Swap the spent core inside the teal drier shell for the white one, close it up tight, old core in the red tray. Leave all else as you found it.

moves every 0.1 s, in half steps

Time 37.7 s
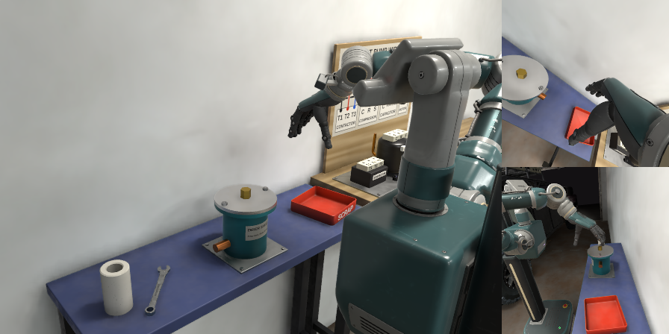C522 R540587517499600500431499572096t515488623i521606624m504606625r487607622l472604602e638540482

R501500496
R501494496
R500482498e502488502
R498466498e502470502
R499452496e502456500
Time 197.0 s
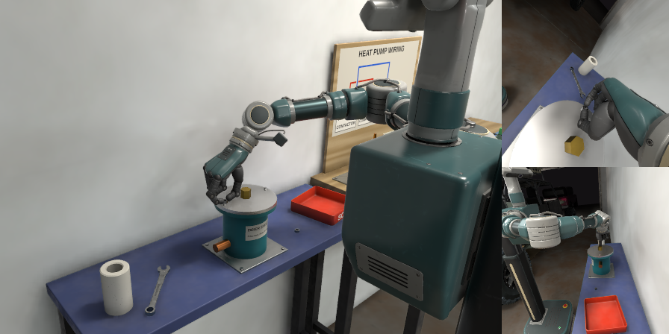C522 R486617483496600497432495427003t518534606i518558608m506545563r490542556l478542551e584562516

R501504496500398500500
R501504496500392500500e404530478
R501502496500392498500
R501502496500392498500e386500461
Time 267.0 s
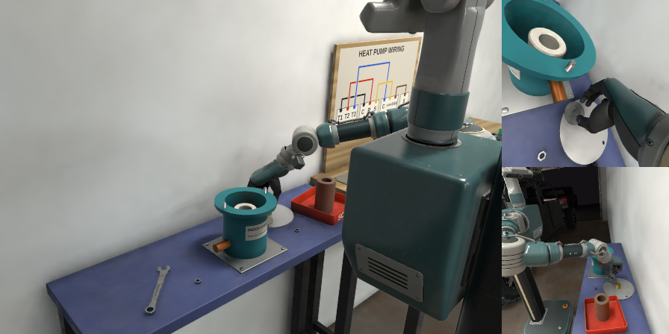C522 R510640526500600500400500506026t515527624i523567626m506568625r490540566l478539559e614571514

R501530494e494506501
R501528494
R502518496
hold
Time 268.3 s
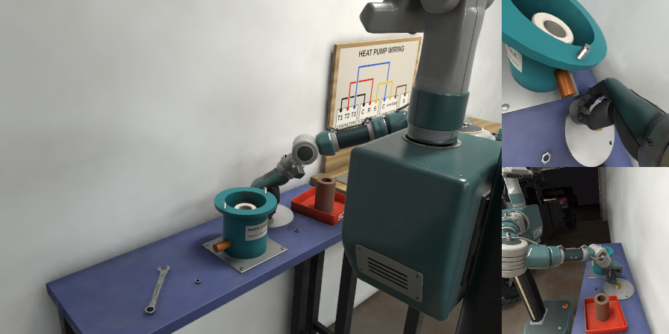C522 R511646525500600500400500506011t515532625i524557626m506559626r490540566l478539559e613573514

Rt500502500i500494500m500499500
Rt500503499i500497499m500498499
Rt501507497i499497498m500496498r500500499
Rt501512496i499497498m500494497r500500497l501500497
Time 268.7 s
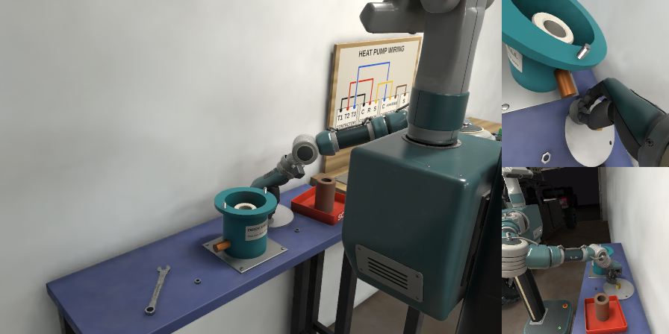C522 R511646525500600500400500506008t515534624i524554625m506559626r490540565l478539559e613573514

R499496496t501510497m500495498
R499492496r500500497
R498480498r500500497l501501498
R500462498t500508498l501501498
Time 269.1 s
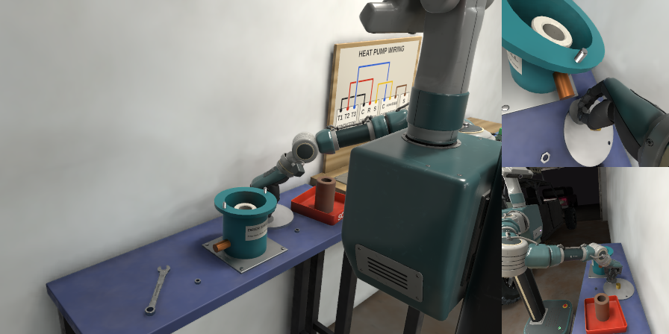C522 R511643525500600500400500506008t515534624i524554625m506559626r490540561l479540555e613572514

R498438498r500500497l500500498
R498412498t500509498l500500498
R496394498t501510497m500494497r500501497l500500498e512464500
R498386498t501511497i499496499m500493497l500501498e508462497
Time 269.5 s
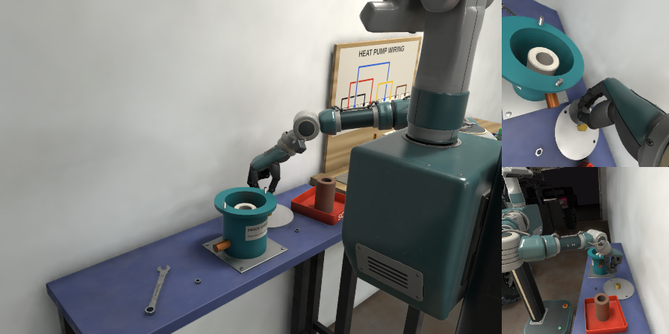C522 R511626525500600500400500506007t515535624i524555625m507559626r490540558l479540553e616567514

R498388498t501512496i499495498e508464497
R497390496m499493497r500501499l500501499e500466498
R489406478500504500500l500501499
R478436451500512500500r499501499
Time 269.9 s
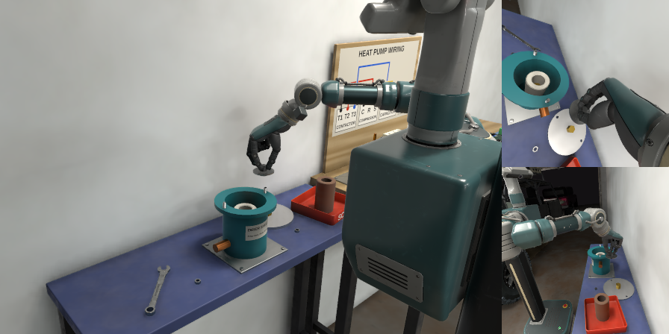C522 R510606523500600500400500508007t516535624i524554625m506559626r490542557l478541551e616560513

R468466421500518500500
R460484404500522500500
R457492396500522500500t500511497i499496499r500501499
R459498398500522498500e442480509
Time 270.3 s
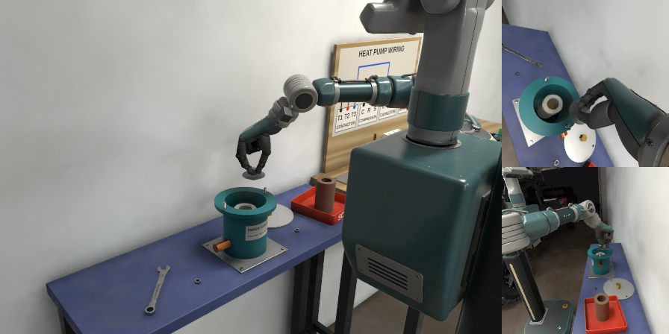C522 R502603504500600501403500523007t515535624i524554625m506559626r490542556l478542551e610556514

R466510415500518500500e445482505
R477534443500514500500
R490550468
R498552486
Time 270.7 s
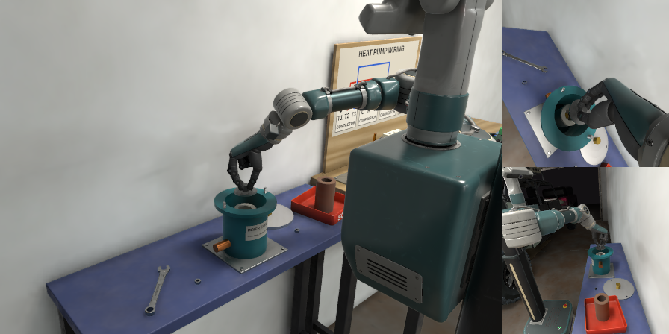C522 R498610494500600501405500531007t515535625i524554625m506559626r490543556l478542551e600555516

R501538496
hold
R501504496
hold
